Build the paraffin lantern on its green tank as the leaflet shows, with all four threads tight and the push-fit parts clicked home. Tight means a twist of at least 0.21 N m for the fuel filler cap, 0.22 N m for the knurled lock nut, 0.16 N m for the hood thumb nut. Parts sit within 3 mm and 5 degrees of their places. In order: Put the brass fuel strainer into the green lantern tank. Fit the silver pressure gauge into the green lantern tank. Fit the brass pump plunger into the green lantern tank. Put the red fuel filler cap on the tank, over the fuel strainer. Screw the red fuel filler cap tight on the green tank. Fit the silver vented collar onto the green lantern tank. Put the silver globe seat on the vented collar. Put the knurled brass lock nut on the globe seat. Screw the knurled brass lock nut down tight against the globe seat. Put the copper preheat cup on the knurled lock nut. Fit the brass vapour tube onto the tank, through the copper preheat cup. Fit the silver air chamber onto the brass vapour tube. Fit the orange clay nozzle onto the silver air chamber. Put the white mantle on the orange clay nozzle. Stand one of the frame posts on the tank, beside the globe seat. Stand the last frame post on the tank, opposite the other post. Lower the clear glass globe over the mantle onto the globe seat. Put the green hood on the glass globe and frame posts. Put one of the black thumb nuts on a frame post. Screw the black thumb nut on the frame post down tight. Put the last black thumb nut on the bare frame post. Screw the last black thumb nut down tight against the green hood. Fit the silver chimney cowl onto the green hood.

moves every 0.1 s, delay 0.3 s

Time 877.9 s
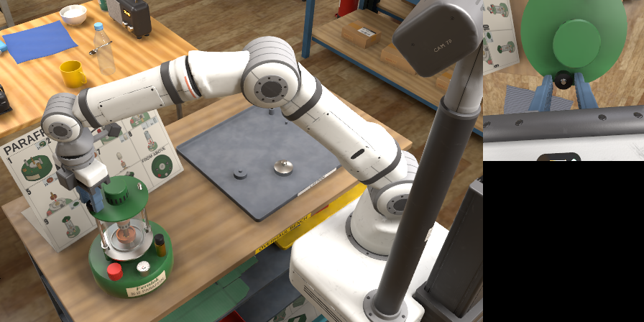C544 R424699428501600500588499453030e515620432

R500500500499444501500
R501500500499444500500
R500500500500445500500
R500500500500445500500
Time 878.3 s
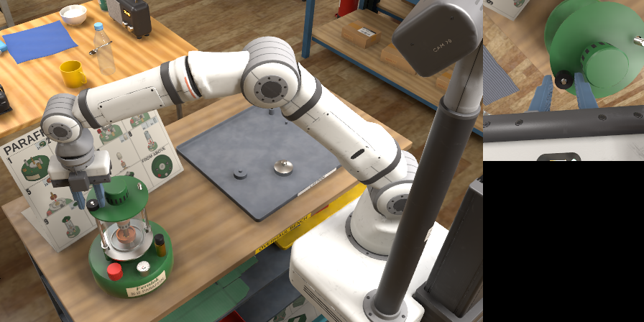C544 R424699428500600500591500541030e515620432

R500499500499448500500
R500499500499466500500
R500500500
R500500500500498500500
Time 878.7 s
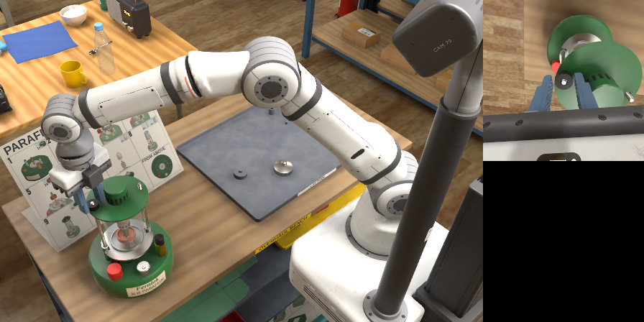C544 R424699428500600500545500589030e515620432

R501500500500500500470
hold
hold
hold
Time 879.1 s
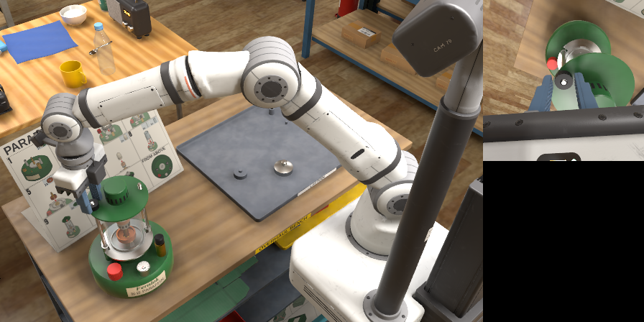C544 R424699428500600500534500594029e515620432

hold
hold
R500500500500522500500
R500500500501543500500
R500500500501553500500
